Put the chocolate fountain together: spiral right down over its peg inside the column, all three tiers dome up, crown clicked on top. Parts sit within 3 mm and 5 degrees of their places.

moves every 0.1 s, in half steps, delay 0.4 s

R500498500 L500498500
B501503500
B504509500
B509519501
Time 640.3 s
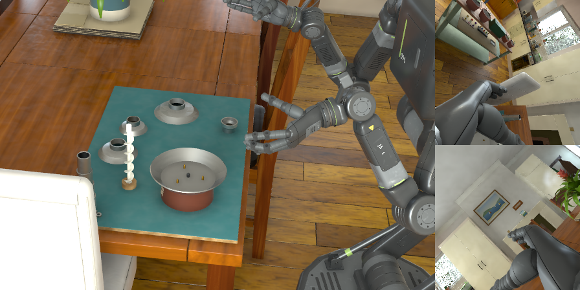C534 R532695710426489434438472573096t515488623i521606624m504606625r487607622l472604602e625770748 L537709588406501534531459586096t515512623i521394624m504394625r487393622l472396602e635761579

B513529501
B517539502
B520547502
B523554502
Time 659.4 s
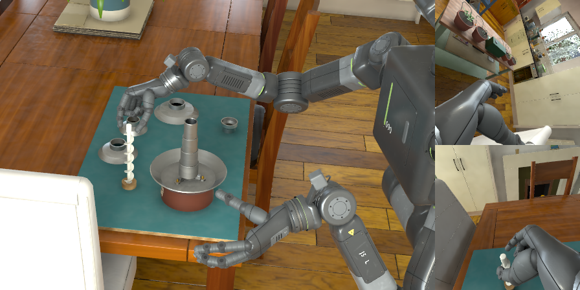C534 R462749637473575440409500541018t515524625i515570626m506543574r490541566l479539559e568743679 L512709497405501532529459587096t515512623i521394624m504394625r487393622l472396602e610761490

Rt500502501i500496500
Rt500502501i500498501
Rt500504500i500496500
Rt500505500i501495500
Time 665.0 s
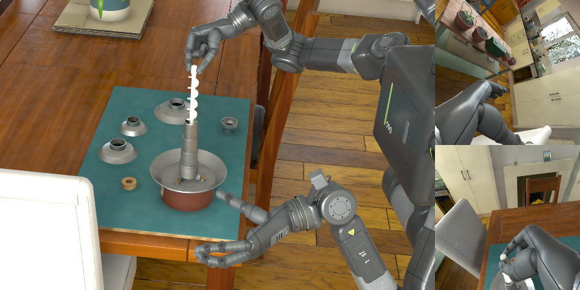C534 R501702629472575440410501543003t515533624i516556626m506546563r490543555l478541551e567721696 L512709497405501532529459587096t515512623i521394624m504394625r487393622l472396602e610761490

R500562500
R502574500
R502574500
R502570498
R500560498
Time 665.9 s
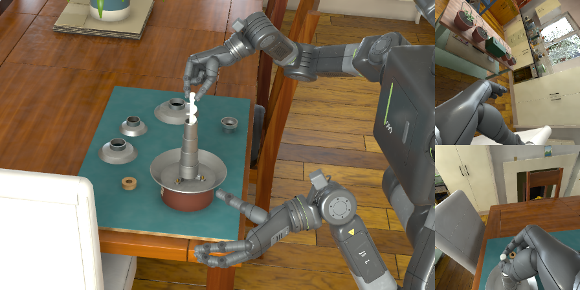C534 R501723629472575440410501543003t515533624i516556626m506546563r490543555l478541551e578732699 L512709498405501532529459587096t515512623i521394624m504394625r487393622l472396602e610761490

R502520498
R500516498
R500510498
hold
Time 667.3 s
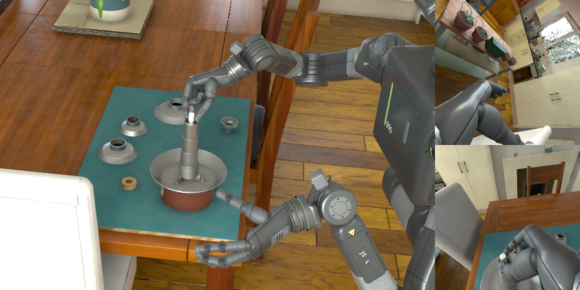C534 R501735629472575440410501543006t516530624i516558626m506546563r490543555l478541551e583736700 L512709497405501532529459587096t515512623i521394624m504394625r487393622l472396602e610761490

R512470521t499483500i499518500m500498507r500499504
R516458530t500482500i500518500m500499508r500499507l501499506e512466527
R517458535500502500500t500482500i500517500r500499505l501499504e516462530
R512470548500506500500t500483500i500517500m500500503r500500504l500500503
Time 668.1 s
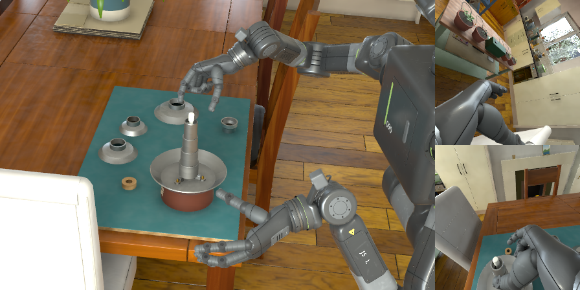C534 R504727637471575440410501544057t515497625i515594626m506544573r490540565l478539558e587728706 L512709497405501532529460587096t515512623i521394624m504394625r487393622l472396602e610761490

R496546606500530500500
R496550606500534500500
R495552603502536500500
R495554603502538500500
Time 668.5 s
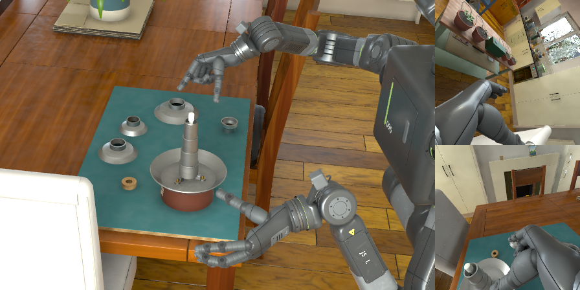C534 R504732655464575444417501555064t515491624i515597626m506544574r490540566l479539559e601723714 L512709498405501532529460587096t515512623i521394624m504394625r487393622l472396602e610761490

R493554603502538500500
R493556603500540500500
R493554601500540500500e516534483
R494558599502540498500e510530484
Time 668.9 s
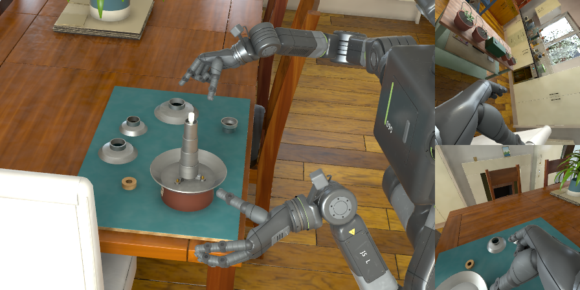C534 R502742676452575454432501573064t515492624i515597626m506544574r490540566l479539559e611727715 L512709498405501532529460587096t515512623i521394624m504394625r487393622l472396602e610761490

R490556596502538498500e502528484
R490560598502536500500e496532481
R488558598500534500500e492530482
R488562596500532500500e486528480
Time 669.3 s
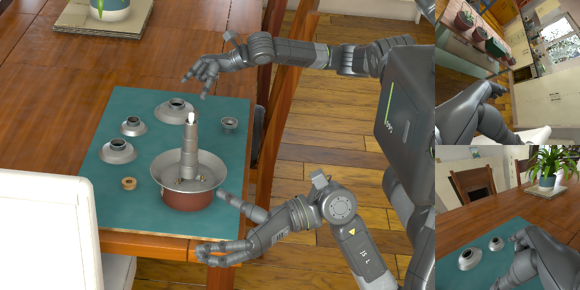C534 R501753698441575469454501589063t515492624i515597626m506544574r490540566l479539559e615734711 L512709498405501532529460587096t515512623i521394624m504394625r487393622l472396602e610761490

R485560593502530500500e478524481
R485562583502524500500
R485556566502518500500
R485548540500512500500
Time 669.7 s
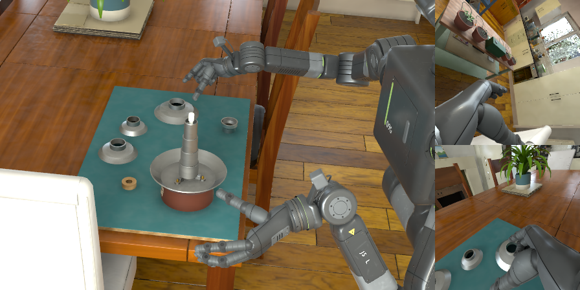C534 R498765718436575483475501597063t515492624i515597626m506544574r490540566l479539559e614740708 L512709498405501532529459587096t515512623i521394624m504394625r487393622l472396602e610761490

R486534517
R491516504
R496502499502502500500
hold
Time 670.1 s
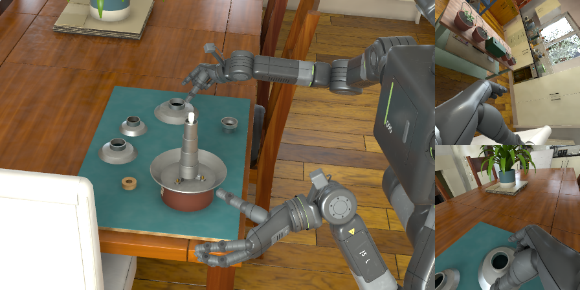C534 R496777732434575492488500599063t515492624i515597626m506544574r490540566l479539559e609744704 L512709498405501532529460587096t515512623i521394624m504394625r487393622l472396602e610761490

hold
R500498498
hold
hold
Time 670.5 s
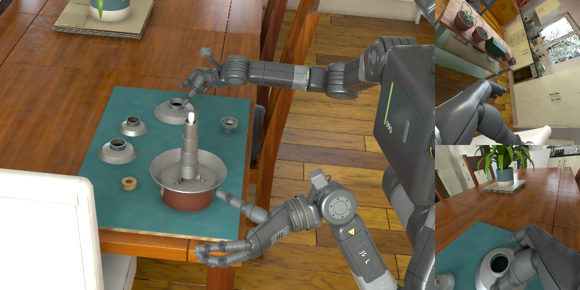C534 R494779733434575493490500599064t515492624i515598626m506544574r490540566l479539559e607745702 L512709498405501531529460587096t515512623i521394624m504394625r487393622l472396602e610761490

R498498498
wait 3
R495508497t500505500i500499499
R488520497t500511500i500493499
R484528496t500511500
R484526496t500511500i500495499
R486524497t500511500i500494499
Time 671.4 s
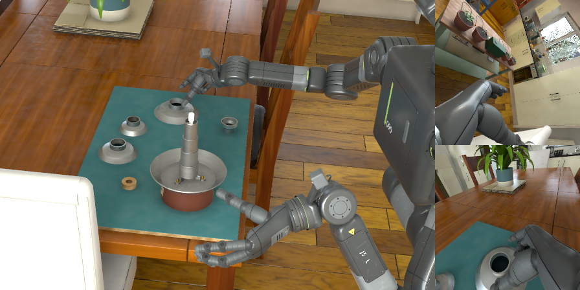C534 R494780733434575493490500599063t515492624i515598626m506544574r490540566l479539559e607746702 L512709498405501532529460587096t515512623i521394624m504394625r487393622l472396602e610761490

R490518498t500511500i500489500
R495508497t500510500i500489500
Rt500509500i500488500
Rt500509500i500489500
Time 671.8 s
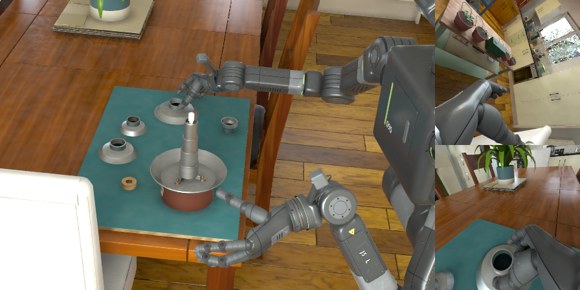C534 R491785733434575493490500599046t515506625i515590626m506544574r490540566l479539559e603748699 L512709498405501532529460587096t515512623i521394624m504394625r487393622l472396602e610761490

Rt500501499i500496499
Rt501509498i502490498m500500498r500500498l500500498
Rt501517496i502483496m500500497r500500497
Rt501520497i502482497m500500497r500500497l501500497
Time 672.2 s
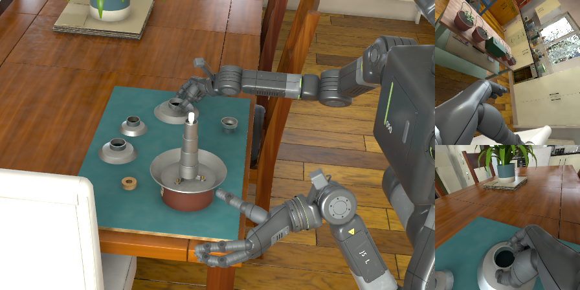C534 R490787733434575493490500599030t515516625i515578626m506544574r490540566l479539559e602748698 L512709498405501532529460587096t515512623i521394624m504394625r487393622l472396602e610761490

R500488498t501522496i502480496m500500497r500500497
R500470498500498500500m500500497r500500497l501501498e503484515
R502444492500496500500i502479496m500500497r500500497l500500498e507476524
R503422478500492500500t502521496m500500497r500500497l500500498e512470529
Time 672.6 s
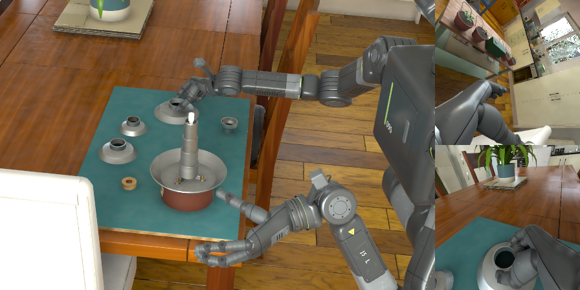C534 R490787733434575493490500599029t515516624i515576625m506544572r490540564l479539557e602749698 L512709498405501532529460587096t515512623i521394624m504394625r487393622l472396602e610761490

R505406458500488500500e516470530
R506398440500484500500m500500497r500501497l500501498e514466530
R508402428500482500500e512468527
R508408422500480500500m500500497l500501498e507470522
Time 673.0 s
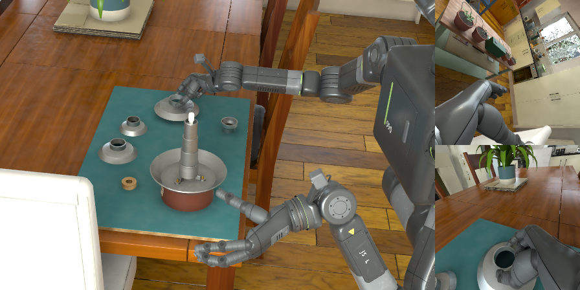C534 R490781732434575492488500599029t515516624i515576625m507544568r490540560l479540554e604745702 L512709498405501532529460587096t515512623i521394624m504394625r487393622l472396602e610761490

R509416416500478500500e502472519
R508418412500476500500m500501498r500501499l500501499e496472516
R509422408500476500500e493474515
R510424404500474500500e487474513
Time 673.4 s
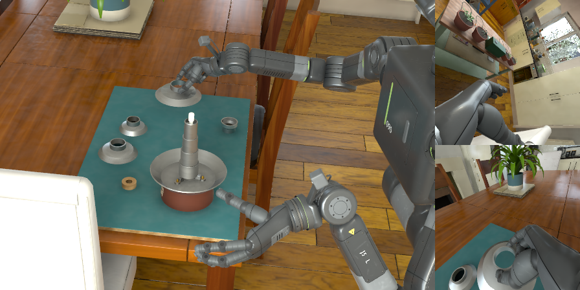C534 R492762720435575485478500598029t515516624i515576625m507544565r490541557l479541552e606739707 L512709498405501531529460587096t515512623i521394624m504394625r487393622l472396602e610761490

R510430402500474500500r499502499e481476510
R509432399498474500500e474478506
R509436399498474500500e467480501
R509440395500474500500e462484495
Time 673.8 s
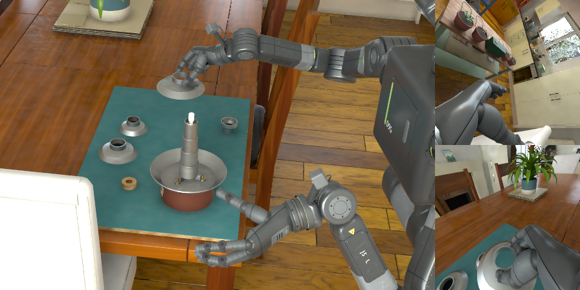C534 R493746702438575476463500593029t515516624i515576625m507545562r490541556l478542551e605734710 L512709498405501531529460587096t515512623i521394624m504394625r487393622l472396602e610761490

R510442394500474500500e455488490
R510446392500474500500e448496484
R511452390500476500500e442502476
R512456386500476500500
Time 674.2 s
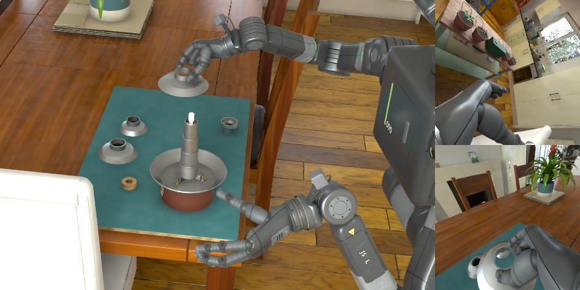C534 R495734682444575465448500585029t515516624i515576625m507545562r490543556l478542551e599730710 L512709498405501531529460587096t515512623i521394624m504394625r487393622l472396602e610761490

R512462386498478500500
R512470386498480500500
R511478390500482500500
R511488396500486500500
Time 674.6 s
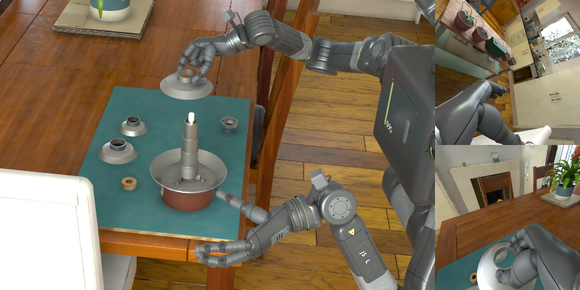C534 R498724661450575457434500575029t515516624i515576625m507545562r490543556l478542551e587730706 L512709498405501531528459587096t515512623i521394624m504394625r487393622l472396602e610761490

R508500418500490500500
R506512448498494500500
R503514476500496502500
R504510493
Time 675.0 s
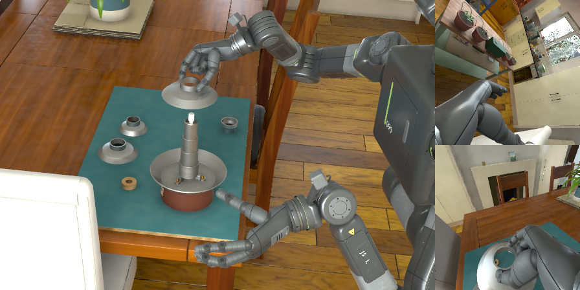C534 R500719638456575451425500566029t515516624i515576625m507545562r490543556l478542551e574732695 L512709498405501531528459587096t515512623i521394624m504394625r487393622l472396602e610761490

hold
hold
hold
R500514500
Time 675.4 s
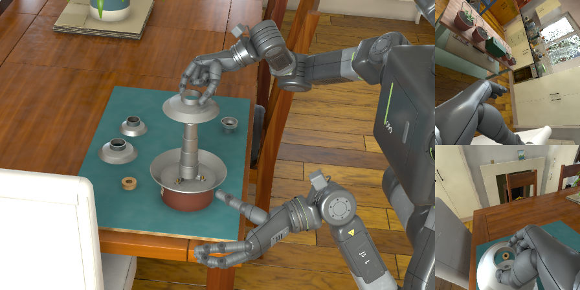C534 R501721629458575449422500563029t515516624i515576625m507545562r490543556l478542551e572735691 L512709497405501531529459587096t515512623i521394624m504394625r487393622l472396602e610761490

R500534498
R502562498e534522514
R502578498e544526516
R502590500e548530515
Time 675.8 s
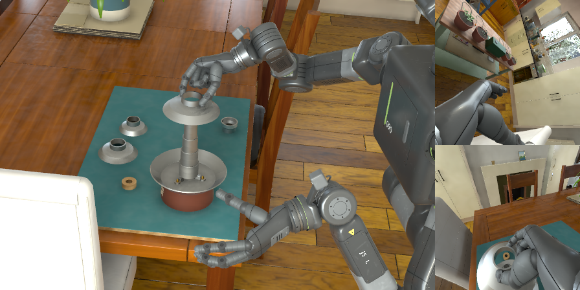C534 R501722629458575449422500563029t515516624i515576625m507545562r490543556l478542551e572735691 L512709497405501532529459587096t515512623i521394624m504394625r487393622l472396602e610761490

R502588500e547530509
R502580498e542526505
R502566498
R500552500
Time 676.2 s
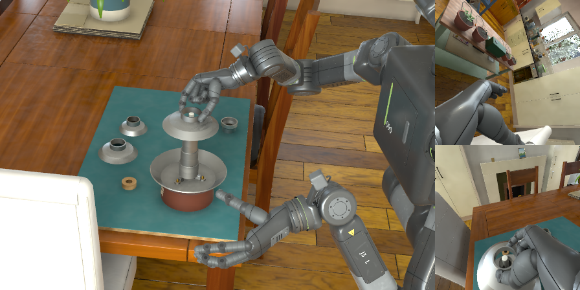C534 R501737628458575449422500563029t515516624i515576625m507545562r490543556l478542551e580740694 L512709497405501532529459587096t515512623i521394624m504394625r487393622l472396602e610761490

R500542500
R500532500
R502528498
R500528500
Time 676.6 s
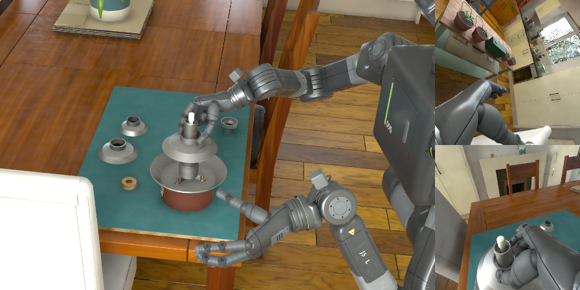C534 R501751628458575449422500563029t515516624i515576625m507545562r490543556l478542551e587745695 L512709497405501532529459587096t515512623i521394624m504394625r487393622l472396602e610761490

R500532498
R500532500
R502530500
R502526500
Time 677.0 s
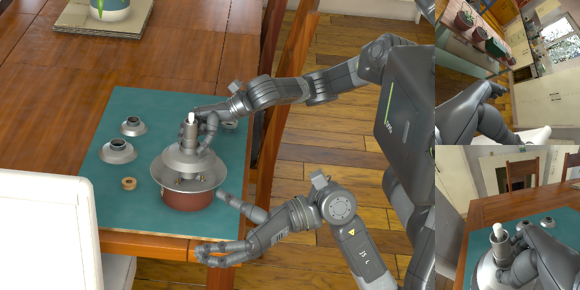C534 R501757628458575449422500563029t515516624i515576625m507545562r490543556l478542551e590747694 L512709497405501532529459587096t515512623i521394624m504394625r487393622l472396602e610761490

R500520500
hold
R500502500
hold
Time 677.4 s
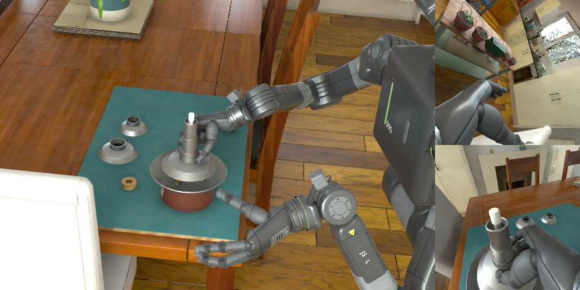C534 R501764628458575449422500563029t515516624i515576625m507545562r490543556l478542551e593749694 L512709497405501532529459587096t515512623i521394624m504394625r487393622l472396602e610761490

hold
Rt500511499i501489499
R500498500t499500500i500499500
Rt500499500i500501500
R502496500t500499500i500501500e497492505
R506486508t500499500i500502500
R514472518t500498500i500502500
R522460530t500492500i500508500m500499504r500498504l500499503
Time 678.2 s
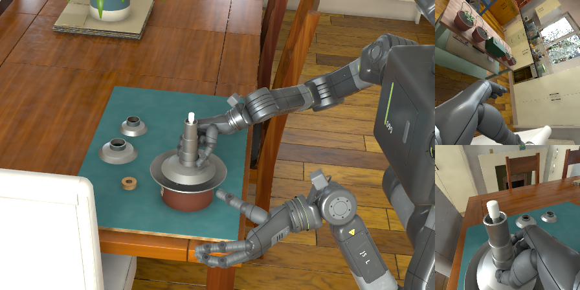C534 R501765628458575449422500563031t515515624i515577626m507545562r490543556l478542551e593749694 L512709497405501532529459587096t515512623i521394624m504394625r487393622l472396602e610761490

R525452536t500488500i500513500m500499506r500499504
R510456545t500484500i500516500m500500507r500498507l501498506
R490470555t500485500i500515500m500500506l500499503
R460488567m500500506r500500503l500500503
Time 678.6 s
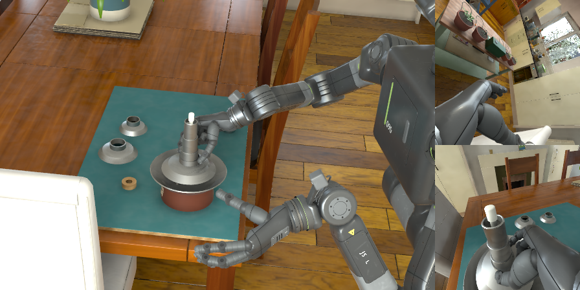C534 R503762631458575449422500563034t515513624i515580625m507545562r490543556l478542551e594746698 L512709497405501532529459587096t515512623i521394624m504394625r487393622l472396602e610761490

R438504576r500500502l500500502
R421516576500504500500r500500502e487478511
R415522575500508500500e476492497
R415528569500518500500r500500502l501500501
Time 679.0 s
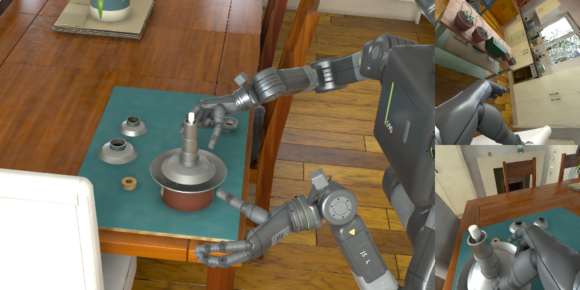C534 R504754641458575449422500563063t515494625i515599625m507544571r490540563l478540557e597738705 L512709497405500532529459587096t515512623i521394624m504394625r487393622l472396602e610761490

R415532565500530500500
R419536559500538502500
R420538554500540502500l500499501
R421544550500542502500
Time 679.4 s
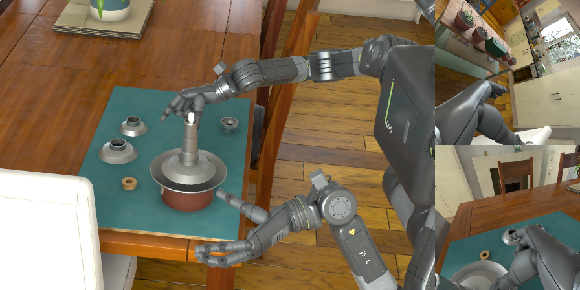C534 R488758656457575450424500565065t515492624i515601625m507544574r490541565l478540558e593736705 L512709498405501531529459587096t515512623i521394624m504394625r487393622l472396602e610761490

R420548545500542502500
R426556535500536500500e440520429
R433558524502528500500e443512434
R453550510502520500500e457506447
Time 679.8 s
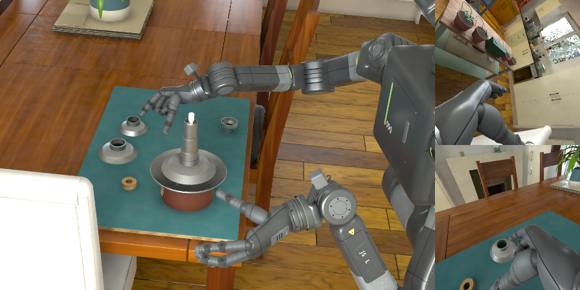C534 R472765668446574461442500581065t515492624i515601625m507544574r490541566l478539560e584743694 L512709498405501531529459587096t515512623i521394624m504394625r487393622l472396602e610761490

R471536500e474508461
R489518495e488504479
hold
hold
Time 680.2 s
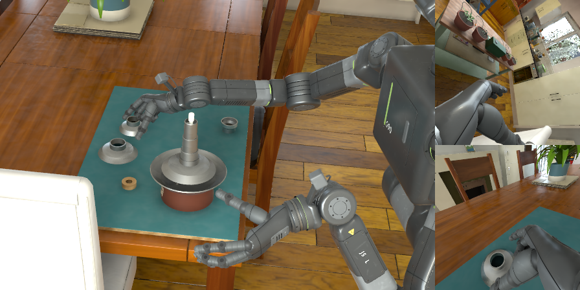C534 R457776676438574473461501592065t515492624i515601625m507544574r490541566l478539560e573746681 L512709497405501531528459587096t515512623i521394624m504394625r487393622l472396602e610761490

hold
hold
R497508497t500505500i500492500
R491520496t500511500i500487500
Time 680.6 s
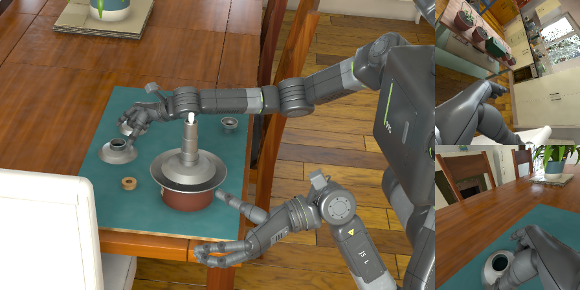C534 R454780676437574475464500593065t515492624i515601625m507544574r490541566l478539560e572747679 L512709497405501532529459587096t515512623i521394624m504394625r487393622l472396602e610761490

R487528493t500511500i500487500
R489528493t500510499i500488500
R491524494t500511500i500487501
R493518496t500512500i500487500
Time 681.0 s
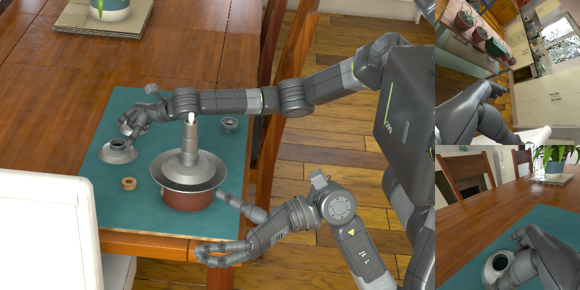C534 R454782675437574475464500593056t515498625i515593625m507544574r490541566l478539560e571747677 L512709497405501531529459587096t515512623i521394624m504394625r487393622l472396602e610761490

R496508499500502502500t500512500i500488500
Rt500510500i500494500
Rt500501500i500499500
Rt500504499i501492498m500500499r500500499l501501499
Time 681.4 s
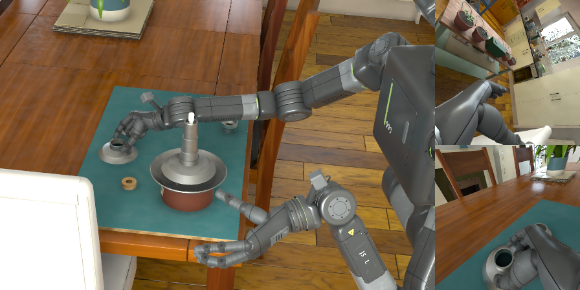C534 R451788674438574476464500593034t515512624i515577626m507544574r490541566l478539560e569747674 L512709497405501531529459587096t515512623i521394624m504394625r487393622l472396602e610761490

Rt501511498i502484496m500500497r500500497l501500497
Rt502518497i503480495l501500497
Rt501519497m500500497r500500497l501500497
Rt501521496i502480495m500500497r500500497l501501497
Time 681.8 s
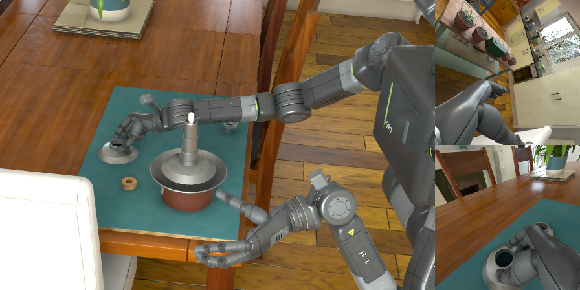C534 R451788674437574476464500593027t515516625i515573625m507544574r490541566l478539560e569748673 L512709497405501532529459587096t515512623i521394624m504394625r487393622l472396602e610761490

Rm500500497
R502494500m500500497r500500497l500500498
Rm500500497l500500498
Rm500500497r500501497l500500498
hold
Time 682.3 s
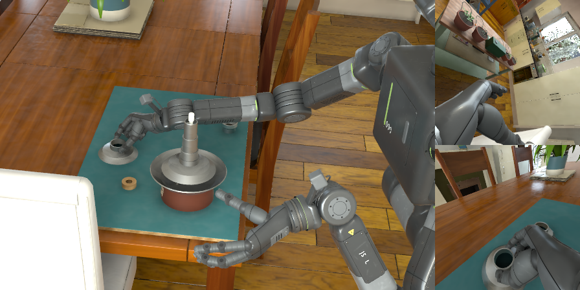C534 R451788674437574476464500593026t515516624i515570625m507544569r490540562l479540555e569748673 L512709497405501532529459587096t515512623i521394624m504394625r487393622l472396602e610761490

Rm500500497r500501497l500501498
hold
R502488500
R502472500m500501499r500501499l500501499
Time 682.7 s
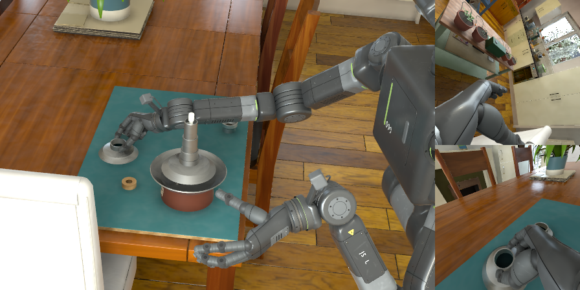C534 R451788674437574476464500593026t515516624i514571625m507544565r490541558l479540553e569748673 L512709497405501532529459587096t515512623i521394624m504394625r487393622l472396602e610761490

R507450495500498500500
R515426487500494500500
R527408480500490500500e515486542
R533398473500486500500e516480547
R540394468500484500500e515478544
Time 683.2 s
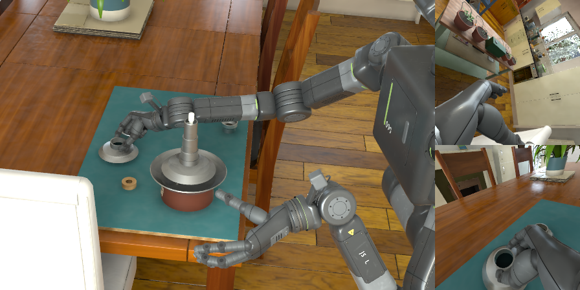C534 R451785674437574476464500593026t515516624i514571625m507545563r490542556l478541551e569747675 L512709497405501532529459587096t515512623i521394624m504394625r487393622l472396602e610761490

R543394463500482500500e513478540
R546394461500482500500e510476537
R547396457500480500500e507474534
R549398456500478500500
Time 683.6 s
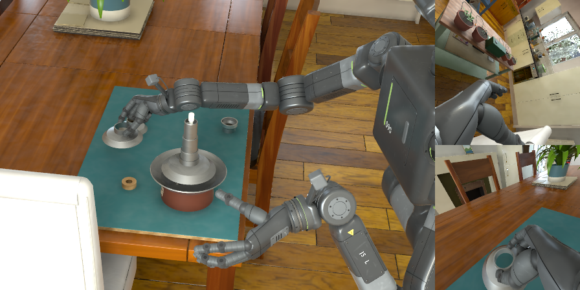C534 R456767670439574472458500591026t515516624i514571625m507545562r490542556l478542551e572744683 L512709498405501532529459587096t515512623i521394624m504394625r487393622l472396602e610761490

R552404452500478500500
R556406451500478500500
R559408448500478500500
R564416443500478500500
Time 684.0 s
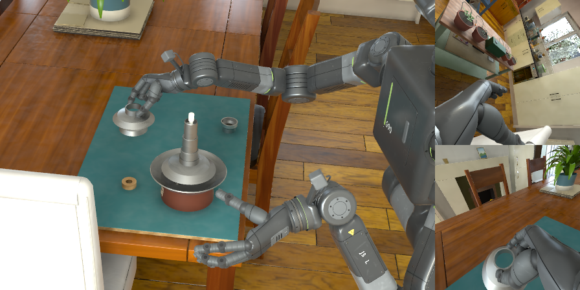C534 R465747662443574464447500585026t515516624i514571625m507545562r490542556l478542551e574739690 L512709497405501532529459587096t515512623i521394624m504394625r487393622l472396602e610761490

R568422437498480500500e490474510
R572432434498482500500
R578444429500482500500
R578468429500484498500
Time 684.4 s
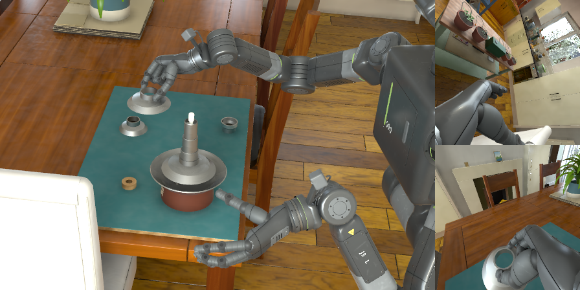C534 R476730652448574457435499576026t515516624i514571625m507545562r490542556l478542551e573735693 L512709498405501532529459587096t515512623i521394624m504394625r487393622l472396602e610761490

R573492432500486498500
R557514447498490500500
R536526467498494500500
R516522483
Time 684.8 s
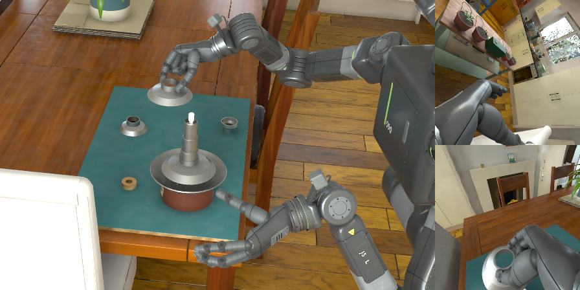C534 R491718639454574451427499568026t515516624i514571625m507545562r490542556l478542551e571732693 L512709497405501531529459587096t515512623i521394624m504394625r487393622l472396602e610761490

R506512493500498500500
hold
hold
hold
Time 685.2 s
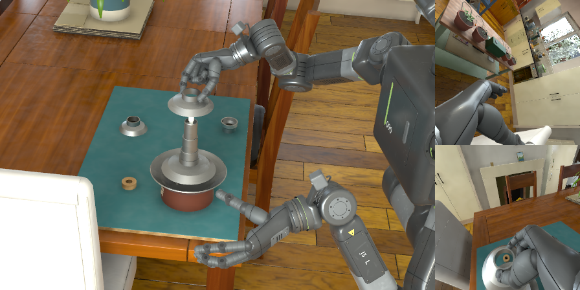C534 R501721630457574448423500564026t515516624i514571625m507545562r490542556l478542551e572736692 L512709497405501532529459587096t515512623i521394624m504394625r487393622l472396602e610761490

R500514500
R500534500
R500558500
R500572500e542526514
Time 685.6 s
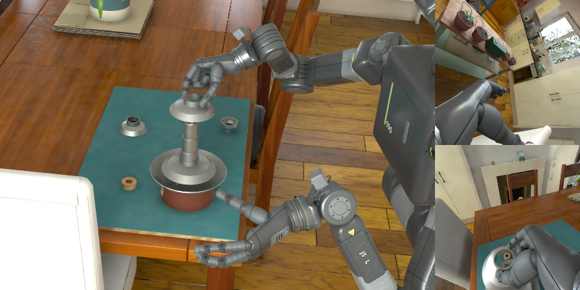C534 R501722629457574448422500563026t515516624i514571625m507545562r490542556l478542551e573736692 L512709497405501532529459587096t515512623i521394624m504394625r487393622l472396602e610761490

R500572500500500502500e542524514
R500564500e537520510
R500552500
R500540500
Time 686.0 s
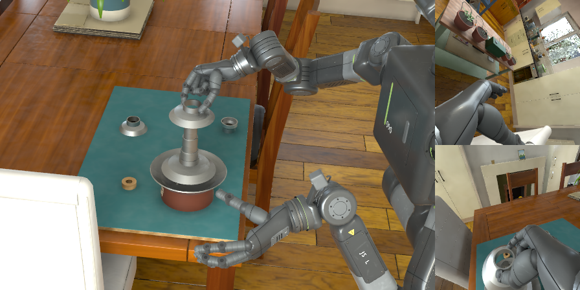C534 R501730629457574448422500563026t515516624i514571625m507545562r490542556l478542551e579740693 L512709497405501532529459587096t515512623i521394624m504394625r487393622l472396602e610761490

R502532498
R502528498
R500528500
R500532500
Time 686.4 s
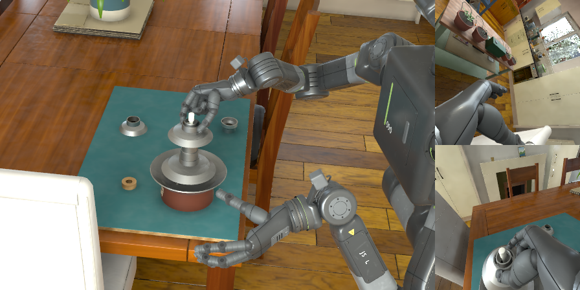C534 R501742629457573447422499563026t515516624i514571625m507545562r490542556l478542551e585743695 L512709497405501532529459587096t515512623i521394624m504394625r487393622l472396602e610761490

R500532500
R502530498
R502524498
R500520500
